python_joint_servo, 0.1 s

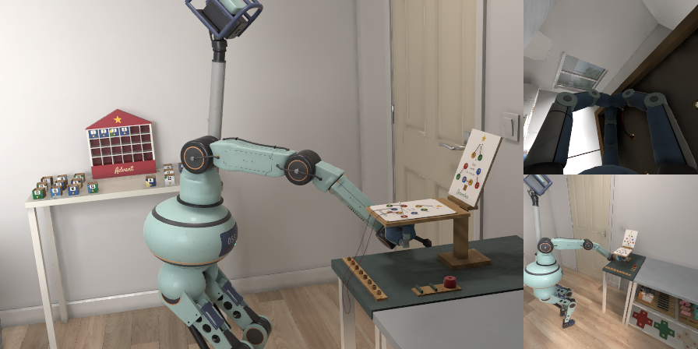R joints 5 80 43 -123 89 138, 697 -281 960, 30 -86 41, -14 39 91, 0, tips 0 -6 134, 6 5 134, -7 4 134. Torso joints 248. Base. Camera 901 -1901 1517, -34 91 -24, 94 34 -7
arm.servo_j([0.094, 1.397, 0.744, -2.149, 1.556, 2.401])
arm.gripper.move(0.000)
arm.move_thumb(0.000, -0.006, 0.134)
arm.move_index(0.006, 0.005, 0.134)
arm.move_middle(-0.007, 0.004, 0.134)
torso.move(0.248)
base.move(0.000, 0.000, 0.000)

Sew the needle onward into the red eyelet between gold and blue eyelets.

arm.servo_j([0.097, 1.398, 0.738, -2.149, 1.550, 2.398])
arm.gripper.move(0.010)
arm.move_thumb(0.000, -0.014, 0.133)
arm.move_index(0.013, 0.007, 0.132)
arm.move_middle(-0.013, 0.008, 0.132)
